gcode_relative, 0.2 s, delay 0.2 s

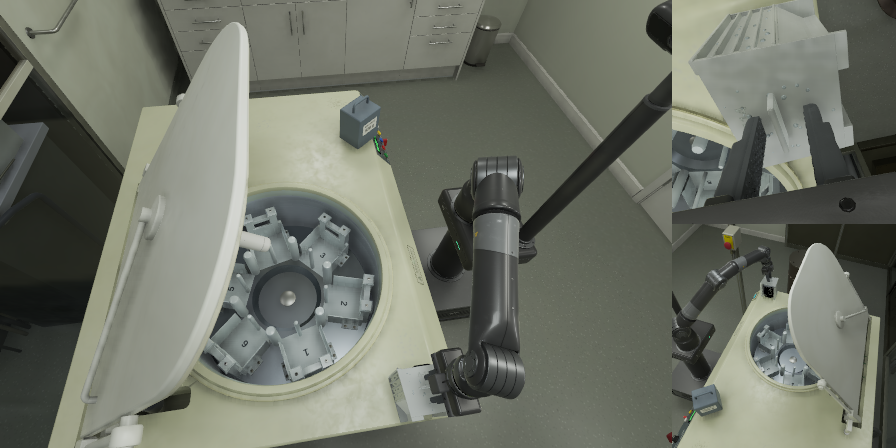R 463 591 1064, 16 0 -99, 0 100 0, 33. Camera 687 632 1832, -8 -53 -84, -99 14 1

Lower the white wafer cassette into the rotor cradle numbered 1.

G91 G1 X0.0 Y0.0 Z0.0 A0.0 B0.0 C0.0 S0.0
